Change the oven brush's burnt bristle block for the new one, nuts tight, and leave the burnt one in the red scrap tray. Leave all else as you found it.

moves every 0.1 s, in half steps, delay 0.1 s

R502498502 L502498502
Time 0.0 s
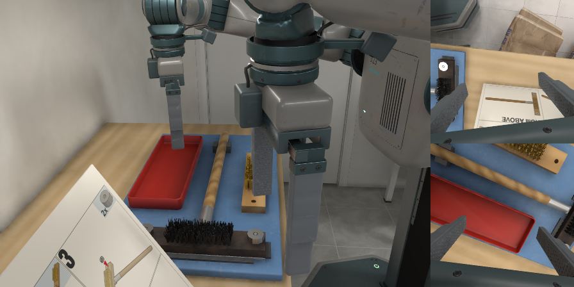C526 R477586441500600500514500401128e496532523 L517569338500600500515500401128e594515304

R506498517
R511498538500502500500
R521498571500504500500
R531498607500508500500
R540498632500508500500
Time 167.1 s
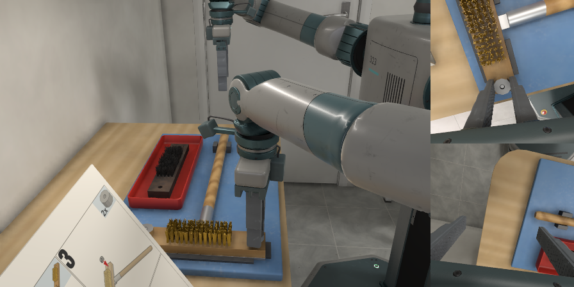C526 R504586531500600500495500400128e539542605 L516614385500600500535500594027e559540312

L502498498500660500500
L502498498500660500500
L502498498500658500500e498508500
L502498498500658500500
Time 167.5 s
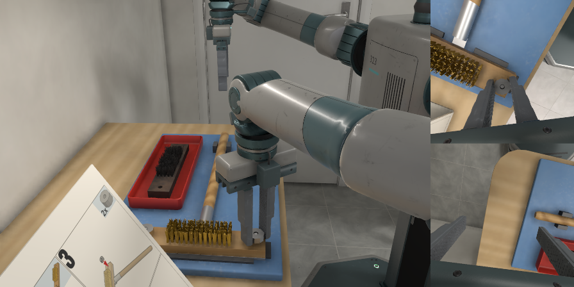C526 R504586531500600500495500400128e539542605 L516614385500600500593500537027e559542312

L502498498500658500500
L502498498500658500500
L502498498500658500500e496510501
L502498498500658500500
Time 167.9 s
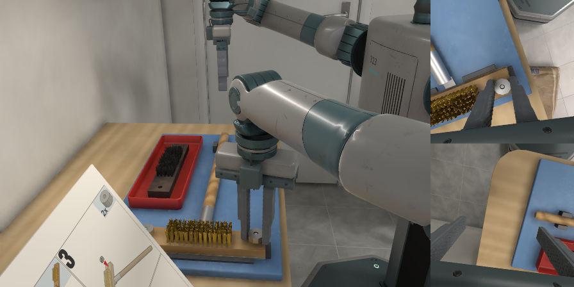C526 R504586531500600500495500400128e539542605 L516614385500600500590500456027e559544312

L502498498500658500500
L502498498500658500500e498508500
L502498498500660500500
L502498498500660500500
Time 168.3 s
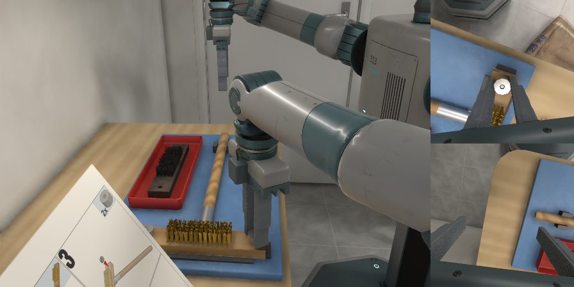C526 R504586531500600500495500400128e539542605 L516614385500600500528500404027e558545312

L502498498500660500500e498510500
L502498498500650500500
L502498498500612500500
hold
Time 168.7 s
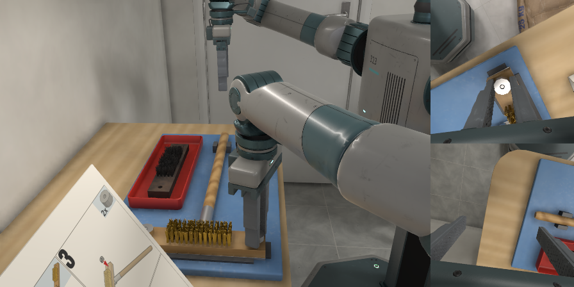C526 R504586531500600500495500400128e539542605 L516614385500600500449500414027e558547311

L502498500500530500500
hold
hold
hold
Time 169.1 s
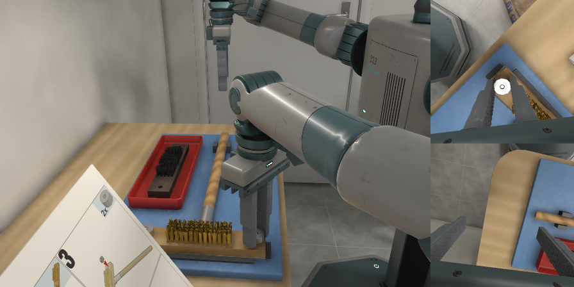C526 R504586531500600500495500400128e539542605 L516614385500600500433500426027e558547311

hold
L502498500500500500511
hold
hold
hold
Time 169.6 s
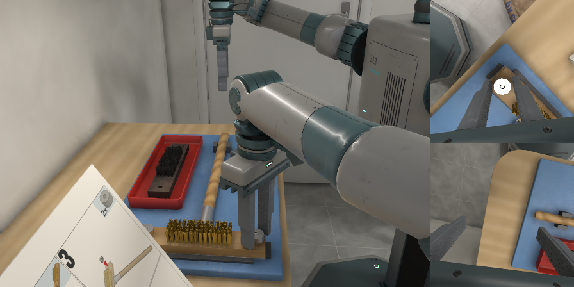C526 R504586531500600500495500400128e539542605 L516614385500600500433500426038e558547311

L502500498500492500500
L502500498500456500500
L502500498500414500500e500490502
L502498500500380500500
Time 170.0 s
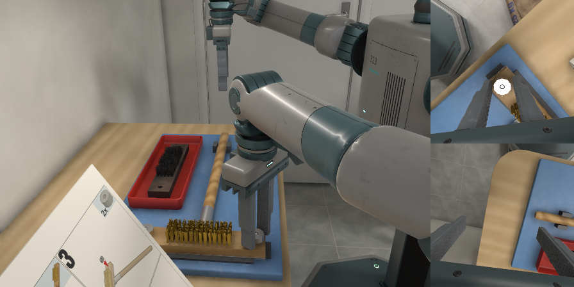C526 R504586531500600500495500400128e539542605 L516614385500600500441500420038e558547311

L502498500500362500500
L502498500500356500500
L502498500500352500500e500494500
L502498500500352500500
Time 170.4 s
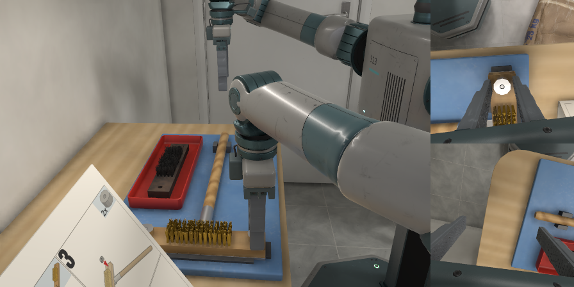C526 R504586531500600500495500400128e539542605 L516614385500600500507500400038e558546312

L502498500500350500500e500486502
L502498500500350500500
L502498500500350500500
L502500498500352500500e502488500
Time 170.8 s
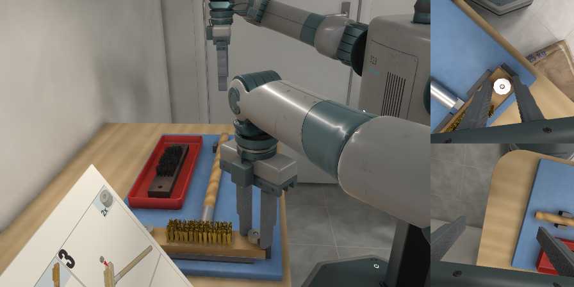C526 R504586531500600500495500400128e539542605 L516614385500600500576500435038e558544312

L502498498500352502500
L502498498500352502500
L502498500500352500500
L502498500500350500500e500492500
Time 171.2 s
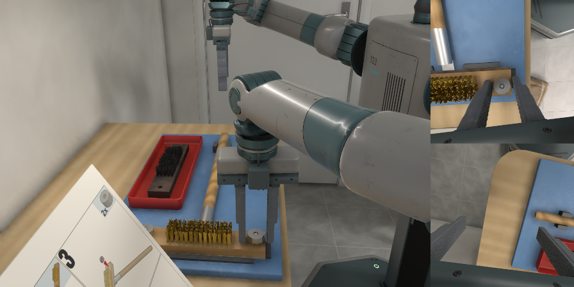C526 R504586531500600500495500400128e539542605 L516614385500600500600500507038e559543312

L502498500500350500500
L502498500500350500500
L502498500500352502500e500490502
L502498500500352502500
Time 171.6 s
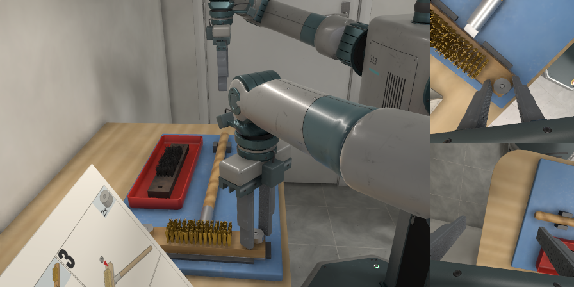C526 R504586531500600500495500400128e539542605 L516614385500600500565500576038e559541312

L502498498500358502500e502484502
L502498500500394500500
hold
hold
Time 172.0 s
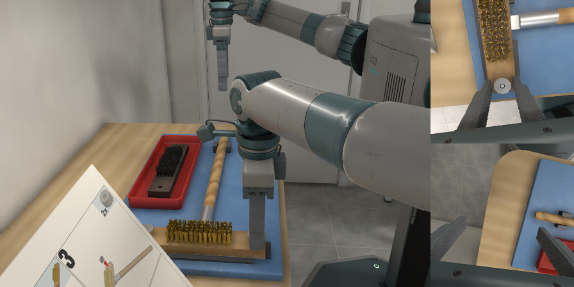C526 R504586531500600500495500400128e539542605 L516614385500600500503500600038e559540312

L500498500500490500472
hold
hold
L502500498
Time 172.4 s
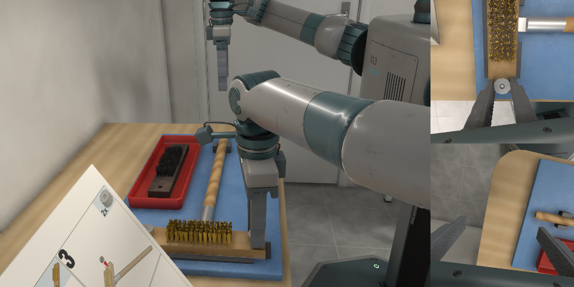C526 R504586531500600500495500400128e539542605 L516614385500600500495500600027e559539312

L502500498500508500500
L502500498500544500500
L502500498500586500500
L502500498500620500500e498508500
L502500498500638500500
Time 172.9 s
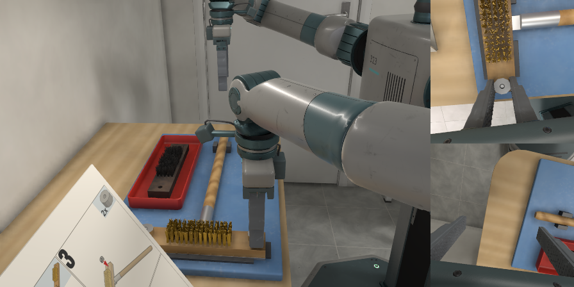C526 R504586531500600500495500400128e539542605 L516614385500600500512500599027e559540312

L502500500500644500500
L502500500500646500500
L502500500500646500500e496514500
L502500500500648500500
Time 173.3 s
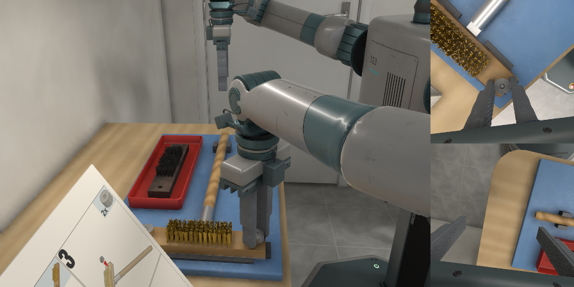C526 R504586531500600500495500400128e539542605 L516614385500600500575500566027e559541312

L502500500500648500500e498506500
L502500500500648500500
L502500500500648500500
L502500500500648500500
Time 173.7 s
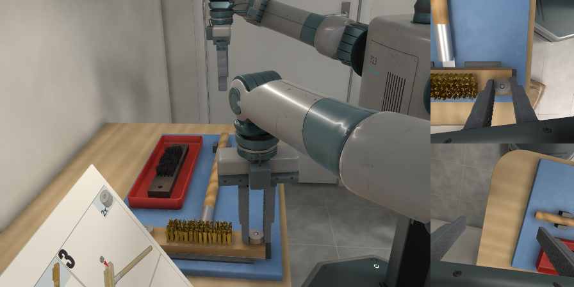C526 R504586531500600500495500400128e538542605 L516614385500600500600500494027e559543312

L502500500500648500500e498508500
L504500500500648500500
L504500500500648500500
L504500499500648500500
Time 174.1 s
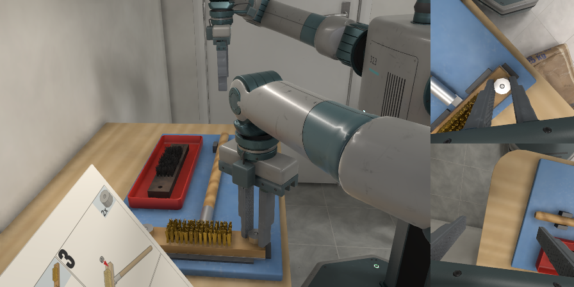C526 R504586531500600500495500400128e539542605 L516614385500600500567500426027e558544312

L504500499500648500500e498512500
L504500499500644500500
L504500499500626500500
L504500499500602500500
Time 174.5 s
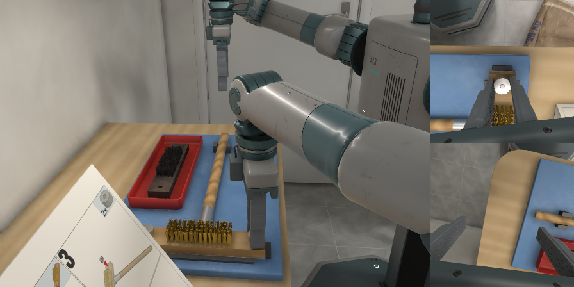C526 R504586531500600500495500400128e539542605 L516614385500600500495500400027e558546311

L504500499500568500500
hold
hold
hold
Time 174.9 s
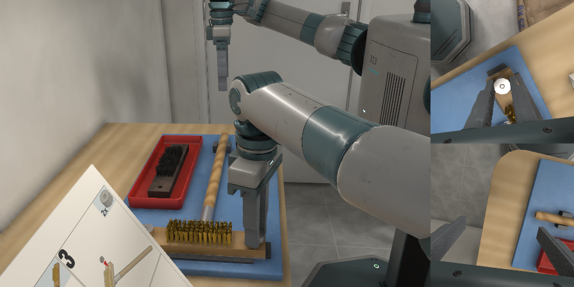C526 R504586531500600500495500400128e539542605 L516614385500600500454500411027e558547311

hold
hold
L502498498500500500500
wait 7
L502498500500500500518
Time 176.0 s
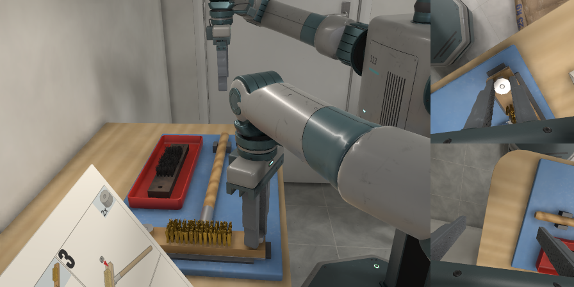C526 R504586531500600500495500400128e539542605 L516614385500600500452500412027e558547311

hold
hold
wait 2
L502474498500502500500
L502438498
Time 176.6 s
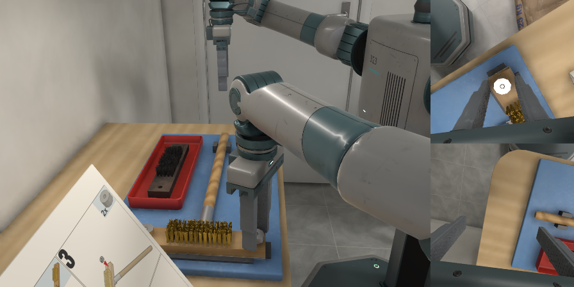C526 R504586531500600500495500400128e539542605 L516614385500600500452500412045e558547311

L504404499
L506388501500500500540
L512378500500500500540e507436509
L523366497498500500540
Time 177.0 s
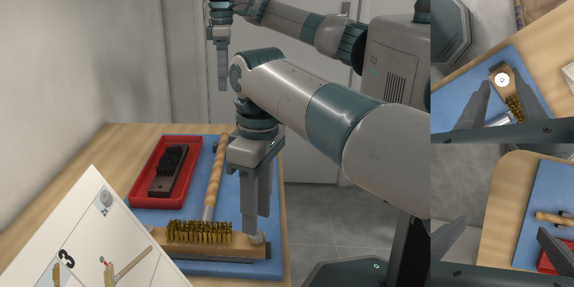C526 R504586531500600500495500400128e539542605 L516603385500600500451500413051e559542312

L535378496498500500540
L547408496500500500539
L543446495500500498500
hold
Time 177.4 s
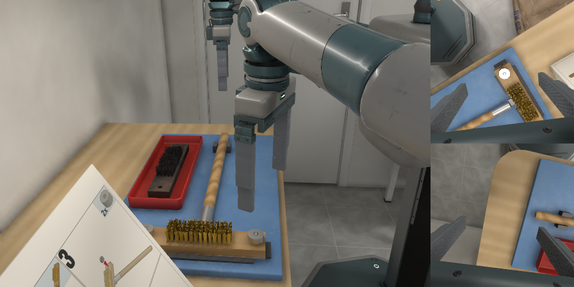C526 R504586531500600500495500400128e539542605 L520585385499600500451500413128e561533312

hold
L506496499
hold
hold
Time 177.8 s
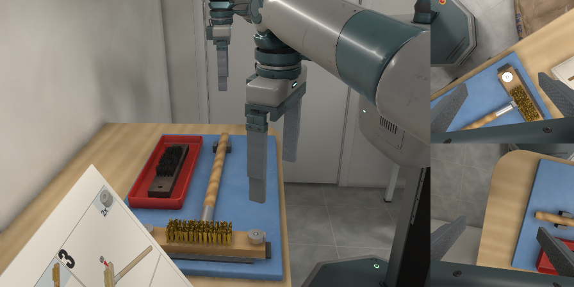C526 R504586531500600500495500400128e538542605 L523582384500600500451500413128e563532311

hold
hold
hold
hold
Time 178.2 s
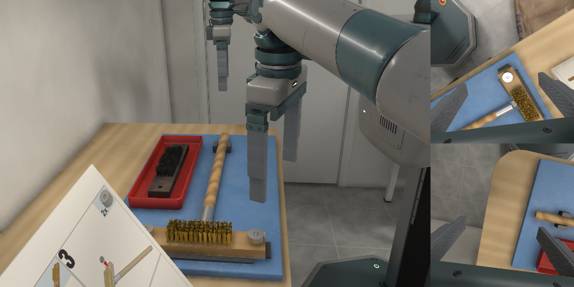C526 R504586531500600500495500400128e538542605 L523581384500600500451500413128e563531311

hold
hold
hold
hold
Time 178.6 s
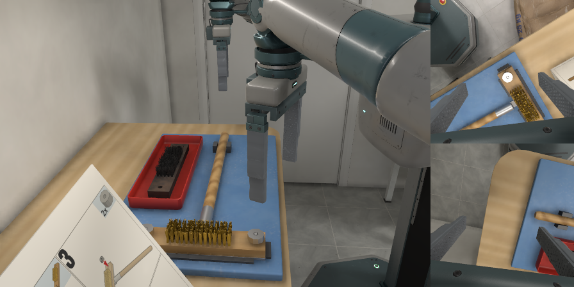C526 R504586531500600500495500400128e538542605 L523581384500600500451500413128e563531311

done
